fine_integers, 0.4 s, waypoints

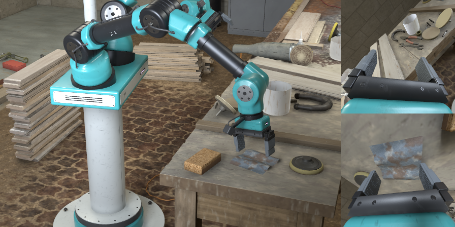R 706 -639 42, 15 -7 -99, -88 45 -17, 94. L 508 46 212, 77 -57 -28, -59 -49 -64, 94. Camera 777 -2198 846, -19 89 -41, 98 21 0
70569,-63922,4216,-15883,25959,-2146,9400,50825,4601,21177,-19129,15586,-18484,9400

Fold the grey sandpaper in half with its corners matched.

71083,-64714,1690,-16336,26697,-11,9400,50824,4599,21177,-19127,15591,-18489,9400
